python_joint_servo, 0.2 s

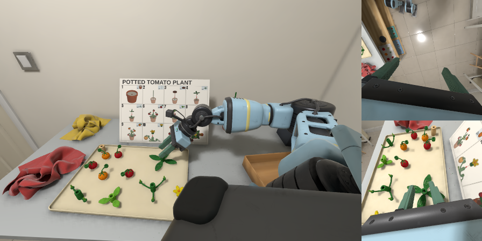R joints 142 102 -120 122 -82 42 -24, 449 -411 63, 56 43 -71, 61 -80 0, 37. L joints 19 138 38 91 139 -104 28, 412 339 412, 0 0 -100, 0 100 0, 110. Torso joints 362. Base. Head -60 32. Camera 175 -78 465, 42 -74 -53, -87 -50 0
right.servo_j([2.472, 1.781, -2.090, 2.126, -1.423, 0.739, -0.420])
right.gripper.move(0.037)
left.servo_j([0.336, 2.408, 0.660, 1.580, 2.424, -1.815, 0.496])
left.gripper.move(0.110)
torso.move(0.362)
base.move(0.000, 0.000, 0.000)
head.move(-1.048, 0.557)

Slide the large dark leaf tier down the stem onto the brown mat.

right.servo_j([2.438, 1.770, -2.127, 2.109, -1.425, 0.674, -0.452])
right.gripper.move(0.032)
